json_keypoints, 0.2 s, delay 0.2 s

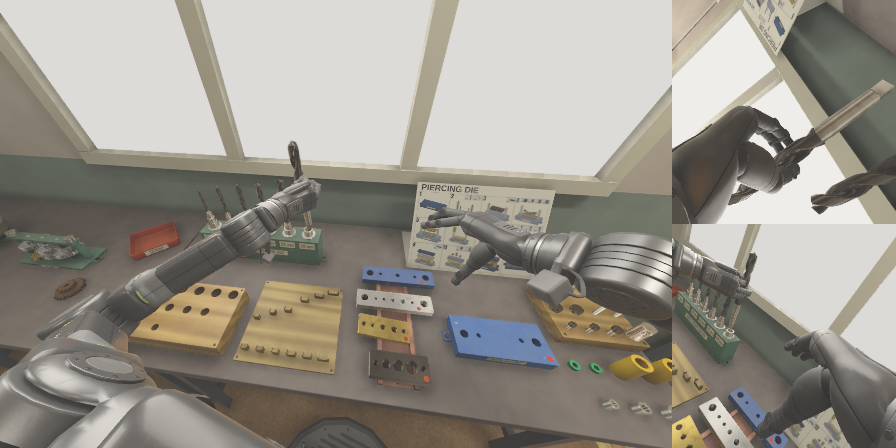R 420 -51 303, 18 45 -88, 66 60 44, 96, tips 15 -12 123, 21 106 124, 4 106 125, -13 107 122, -28 104 102. L 521 309 308, 87 48 -4, -49 87 0, 20, tips 18 -29 124, 24 -64 126, 6 -63 125, -10 -43 56, -22 -42 51. Base. Head 21 41. Camera 72 32 626, 70 28 -66, 36 -93 0
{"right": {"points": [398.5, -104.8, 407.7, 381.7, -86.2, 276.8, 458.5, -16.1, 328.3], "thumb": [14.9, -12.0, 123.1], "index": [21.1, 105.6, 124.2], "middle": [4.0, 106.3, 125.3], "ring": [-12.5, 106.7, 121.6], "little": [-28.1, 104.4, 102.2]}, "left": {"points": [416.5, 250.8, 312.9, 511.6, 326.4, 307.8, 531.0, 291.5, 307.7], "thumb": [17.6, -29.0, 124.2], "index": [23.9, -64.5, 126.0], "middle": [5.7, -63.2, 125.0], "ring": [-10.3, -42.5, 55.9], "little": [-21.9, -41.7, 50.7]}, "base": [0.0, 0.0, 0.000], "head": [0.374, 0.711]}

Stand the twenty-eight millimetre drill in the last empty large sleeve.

{"right": {"points": [398.1, -105.3, 407.8, 381.3, -86.7, 276.9, 458.1, -16.6, 328.4]}, "left": {"points": [436.2, 254.4, 301.7, 534.7, 324.1, 301.1, 547.0, 302.0, 301.2], "thumb": [16.3, -60.0, 111.2], "index": [21.1, -45.6, 119.3], "middle": [5.5, -49.1, 118.7], "ring": [-10.6, -42.0, 55.7], "little": [-21.5, -41.7, 50.6]}, "base": [0.0, -0.2, 0.000], "head": [0.375, 0.711]}
